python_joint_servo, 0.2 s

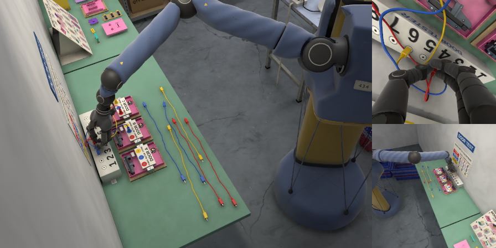R joints 43 113 -72 79 -45 9 8, 338 -1160 91, 25 -32 -91, 50 85 -17, 0, tips 0 -12 174, 15 0 169, -15 13 176. Torso joints 609. Base. Camera 1211 -521 1375, -61 -15 -78, -14 99 -8
arm.servo_j([0.746, 1.979, -1.254, 1.384, -0.779, 0.164, 0.139])
arm.gripper.move(0.000)
arm.move_thumb(0.000, -0.012, 0.174)
arm.move_index(0.015, 0.000, 0.169)
arm.move_middle(-0.015, 0.013, 0.176)
torso.move(0.609)
base.move(0.000, 0.000, 0.000)

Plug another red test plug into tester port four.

arm.servo_j([0.745, 1.969, -1.264, 1.379, -0.772, 0.162, 0.139])
arm.move_thumb(0.000, 0.001, 0.168)
arm.move_index(0.015, -0.003, 0.167)
arm.move_middle(-0.014, -0.005, 0.167)
